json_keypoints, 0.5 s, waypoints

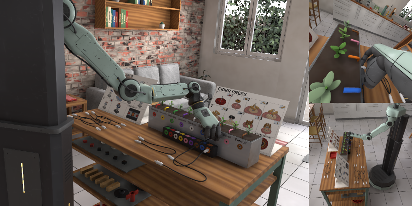R 395 -608 933, 11 -16 -98, -82 -58 0, 0, tips 19 44 128, 26 68 130, 8 54 76, -14 51 68. Base. Camera -909 -567 1468, 94 18 -28, 20 -98 5
{"arm": {"points": [381.7, -589.5, 1051.1, 402.7, -602.6, 933.3, 386.4, -614.1, 933.3], "thumb": [18.8, 43.9, 127.7], "index": [26.5, 68.1, 129.9], "middle": [8.2, 53.6, 75.7], "ring": [-13.5, 50.7, 67.7]}, "base": [0.0, 0.0, 0.000]}

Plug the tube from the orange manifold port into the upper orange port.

{"arm": {"points": [388.4, -591.3, 1053.1, 409.7, -604.4, 935.3, 393.3, -615.9, 935.4], "thumb": [25.1, 61.1, 118.4], "index": [27.6, 51.6, 120.0], "middle": [8.2, 53.7, 75.6], "ring": [-13.5, 50.8, 67.6]}, "base": [0.0, 0.0, -0.001]}
